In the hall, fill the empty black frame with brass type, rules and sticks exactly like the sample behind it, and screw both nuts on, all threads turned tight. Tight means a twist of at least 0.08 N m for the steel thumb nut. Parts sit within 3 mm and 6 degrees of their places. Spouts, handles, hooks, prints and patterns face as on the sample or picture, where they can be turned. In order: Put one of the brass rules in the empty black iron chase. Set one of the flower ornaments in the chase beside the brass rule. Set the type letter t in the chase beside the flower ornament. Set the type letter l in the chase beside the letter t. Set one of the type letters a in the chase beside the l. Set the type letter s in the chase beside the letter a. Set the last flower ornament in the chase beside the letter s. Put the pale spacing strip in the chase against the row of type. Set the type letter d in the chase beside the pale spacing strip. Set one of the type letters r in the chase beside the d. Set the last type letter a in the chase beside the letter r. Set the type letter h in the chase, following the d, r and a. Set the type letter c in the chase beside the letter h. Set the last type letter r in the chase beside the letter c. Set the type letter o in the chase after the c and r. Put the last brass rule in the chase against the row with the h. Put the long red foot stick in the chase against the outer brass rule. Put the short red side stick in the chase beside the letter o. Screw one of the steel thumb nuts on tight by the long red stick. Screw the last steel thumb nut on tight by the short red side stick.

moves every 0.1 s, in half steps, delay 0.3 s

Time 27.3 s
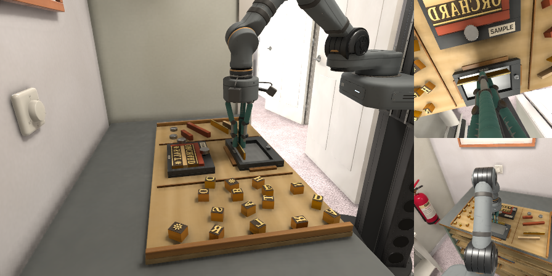C522 R522579440500600500438500579012e562467459

R497508498
hold
R498500499
hold
hold
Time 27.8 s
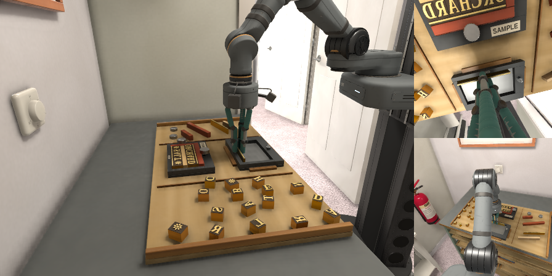C522 R522582439500600500438500579012e560469458

R500500500500498500510
R500500500500498500507
R500500500500500500500
hold
R500492500
R500480500
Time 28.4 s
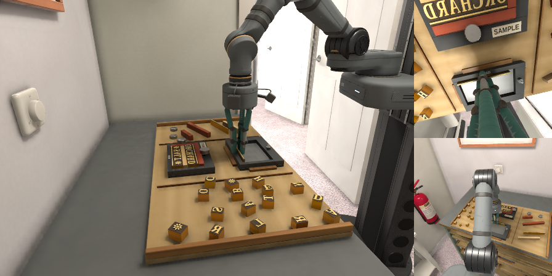C522 R521582439500600500438500578020e560469458

R499474495500506500500
R496474486500514500500
R491482464500530500521
R484492440499554502500
R479500421499572502500
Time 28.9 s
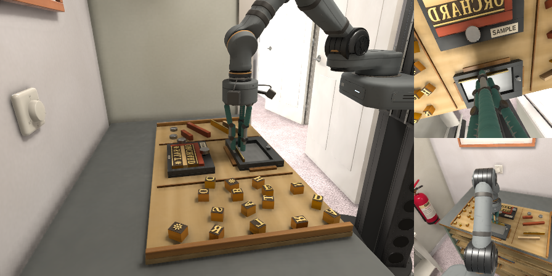C522 R521578438500600500440500580020e562467458

R474502409498580503500
R474504406498584503500
R475506404496586502500
R475510411496580502500
R476514421495570504500
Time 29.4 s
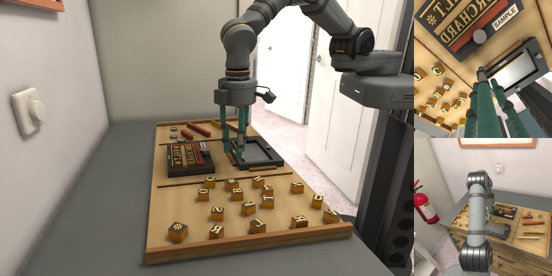C522 R516577419499600499495501600041e561477444

R481512441497552505500
R488506465498530503500
R492502486499514502500
R496500495
hold
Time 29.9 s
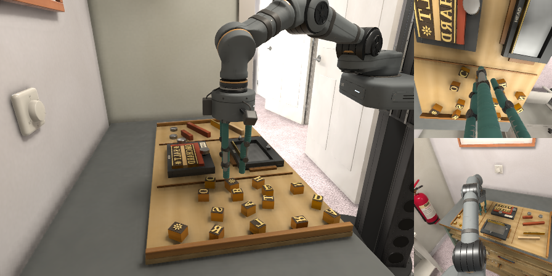C522 R512580399497600499554502584040e561494433

hold
hold
R500506500
R500512500498498499500
R498516499
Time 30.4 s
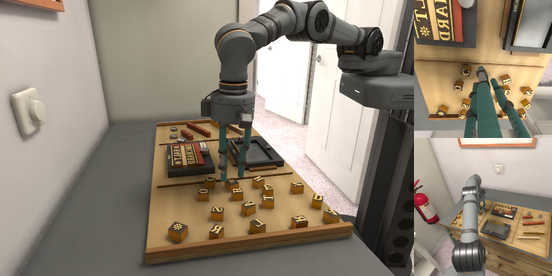C522 R511580398497600499557503582040e560494433

R497516501
R500512500
hold
R500502500
hold
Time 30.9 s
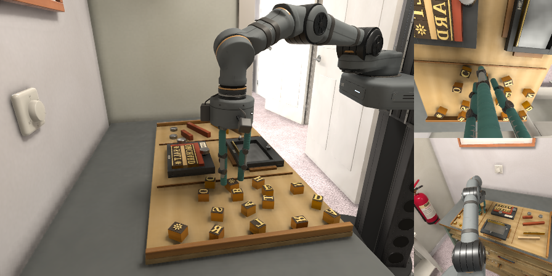C522 R511583398497600498557503582040e560496433

R500500500500500500487
hold
hold
hold
hold
